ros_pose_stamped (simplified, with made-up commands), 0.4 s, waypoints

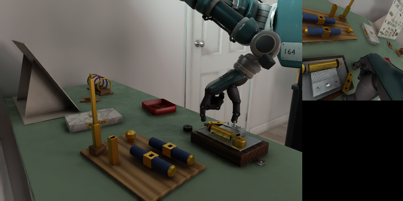R 393 -52 898, 1 0 -100, 70 -72 0, 45, tips 15 5 124, 15 87 126, 6 44 74, -10 40 66, -22 39 59. Base. Camera 905 354 1143, -55 -79 -29, -82 58 -2
pose: {position: {x: 0.3935, y: -0.0525, z: 0.8975}, orientation: {x: 0.927, y: 0.376, z: 0.004, w: 0.000}}
gripper: {position: 0.0454}
thumb: {thumb_x: 0.0149, thumb_y: 0.0054, thumb_z: 0.1245}
index: {index_x: 0.0149, index_y: 0.0874, index_z: 0.1256}
middle: {middle_x: 0.0060, middle_y: 0.0440, middle_z: 0.0742}
ring: {ring_x: -0.0097, ring_y: 0.0404, ring_z: 0.0657}
little: {little_x: -0.0215, little_y: 0.0386, little_z: 0.0594}
base: {forward: 0.0000, left: 0.0000, turn_left: 0.000}

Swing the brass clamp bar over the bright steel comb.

pose: {position: {x: 0.3930, y: -0.0529, z: 0.8864}, orientation: {x: 0.927, y: 0.376, z: 0.005, w: 0.000}}
gripper: {position: 0.0183}
thumb: {thumb_x: 0.0159, thumb_y: 0.0203, thumb_z: 0.1236}
index: {index_x: 0.0158, index_y: 0.0724, index_z: 0.1247}
middle: {middle_x: 0.0060, middle_y: 0.0440, middle_z: 0.0722}
ring: {ring_x: -0.0097, ring_y: 0.0404, ring_z: 0.0647}
little: {little_x: -0.0215, little_y: 0.0397, little_z: 0.0584}
